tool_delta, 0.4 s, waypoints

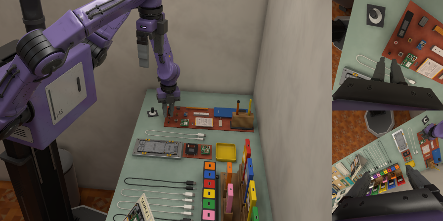R -43 462 972, 0 100 0, 39 0 92, 94. L 8 888 1286, -1 100 -1, 98 1 20, 18. Base. Camera 955, 0 56 83, 100 0 0

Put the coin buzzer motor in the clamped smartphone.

R500500500 L541513529499500534500 B500500500
